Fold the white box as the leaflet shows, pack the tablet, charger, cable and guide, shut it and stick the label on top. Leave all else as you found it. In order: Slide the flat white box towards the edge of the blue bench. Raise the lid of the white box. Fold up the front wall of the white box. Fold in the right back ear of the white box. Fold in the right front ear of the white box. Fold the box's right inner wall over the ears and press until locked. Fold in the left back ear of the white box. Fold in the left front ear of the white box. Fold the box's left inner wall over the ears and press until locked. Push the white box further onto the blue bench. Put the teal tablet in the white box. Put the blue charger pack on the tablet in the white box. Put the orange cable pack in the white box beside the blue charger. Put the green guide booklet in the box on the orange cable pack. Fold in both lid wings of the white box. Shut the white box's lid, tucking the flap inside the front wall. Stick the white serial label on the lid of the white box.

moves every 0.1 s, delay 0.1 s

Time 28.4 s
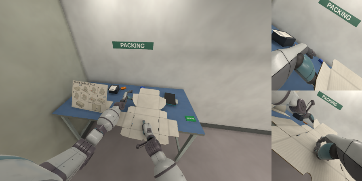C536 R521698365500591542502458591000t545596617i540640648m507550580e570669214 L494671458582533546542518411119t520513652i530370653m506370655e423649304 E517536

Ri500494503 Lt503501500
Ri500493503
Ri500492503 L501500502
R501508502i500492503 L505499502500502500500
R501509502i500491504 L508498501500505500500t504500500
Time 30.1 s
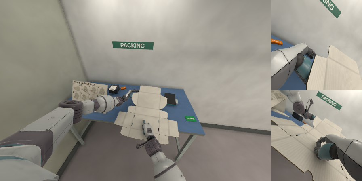C536 R521699365500590543503457590000t544596616i540638649m507550580e569669213 L507668454593535508501520402119t523515651i530370653m506370655e408602340 E517536

R500511499 L500469465501510509500
Rt500497502i500485504 L496472457502508509500t501500500
Rt500497503 L494478452502505508500t504500500
Ri499484505 L492487449501503506500t504499500
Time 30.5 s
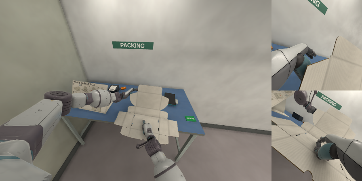C536 R522699366500590543503457590000t544597616i541638649m507550580e569669214 L508657439589546495484522404119t522513651i530370653m506370655e393588340 E517536

L490497447501501503500t503499500
Ri499483505 L490505448501501501500t499499500e462518465
L489514450501501500500t502500500e470521466
Rt501496505 L490520454t501501500e476523467
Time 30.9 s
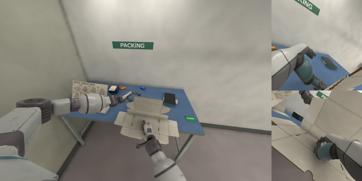C536 R521699366500590543503457590000t544597615i541638649m507550580e569669214 L504655416585552495480523405119t524509652i530370653m506370655e374591326 E517536

Ri499483505 L492527459500500499500t501502499e483526469
L494528466501500499500t495501499e489525473
Ri499483505 L496521479t500502499e494517482
Rt501496505 L498513490e498508492
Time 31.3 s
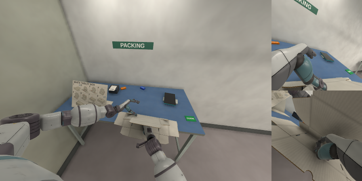C536 R521698366500591542503458591000t544596616i541637649m507550580e570669214 L500664398585552496480524405117t525507652i530370653m506370655e366603312 E517536

Rt501496504 L500505498t500505499
Ri498482505 L502498505t496506499
L504489515t493507498
Rt501495504 L505481526t499507499
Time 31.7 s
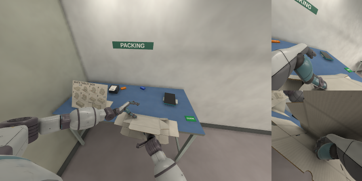C536 R522698366500591542503458591000t544596617i541637649m507550580e570669214 L500666396586552495480524405114t527505653i530370653m506370655e365604311 E517536

L507476535t500504499
Rt501495505 L508477541t500502500
L509482543t496499500
L508489542t495498500
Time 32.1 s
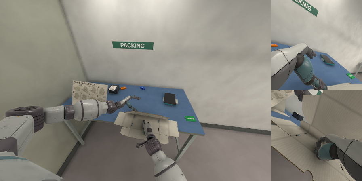C536 R522698366500591542503458591000t544596616i540636649m507550580e570669215 L503657409586551495480525405119t526511651i530370653m506370655e370594322 E517536

Ri498483505 L507495539
L505499537t503499500
L504502532t504501500
L502505528t502504501
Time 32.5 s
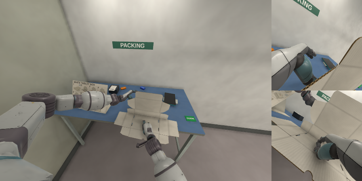C536 R521698366500591542503458591000t544596617i540636650m507550580e570669215 L506653426586551495480525405118t522509652i530370653m506370655e381585334 E517536

Ri498483505 L499507524t498505500
L496506521500500500500t500504500
Rt501495506 L491507519t498502499
L485508519
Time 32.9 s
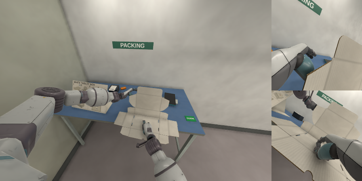C536 R521698366500591542503458591000t544596617i540636650m507550580e570669215 L506655436586551495480525405119t523513652i530370653m506370655e390582340 E517536

L479509518500499502500
Rt501495505i498484505 L474506517500498503500
L469503515500495507500
L465503511501492510500
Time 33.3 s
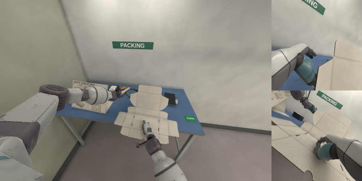C536 R521698366499591542503458591000t544596618i540635650m507550580e570669215 L497658443585553496480525405119t522514652i530370653m506370655e393580342 E517536

Ri498485504 L465500508502490513500
R500512498 L467500504502489514500
R500510498t501495504i499486504 L476499499502491512500
R500508498 L485502493502493509500
